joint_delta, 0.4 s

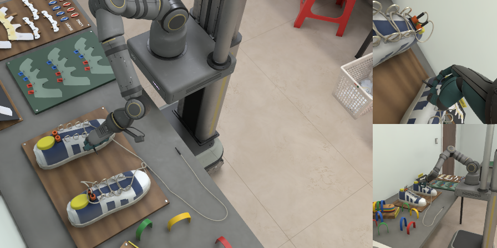R joints 7 56 60 111 65 -76 -74, 485 220 906, 22 -27 -94, 97 -1 23, 0, tips 15 32 90, 17 45 91, 5 36 55. Torso joints 576. Base. Camera 723 892 2103, -38 -41 -83, -82 57 9

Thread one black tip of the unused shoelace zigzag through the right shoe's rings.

R473506569439492567549500t501506497i500494497m500501498 B500500500
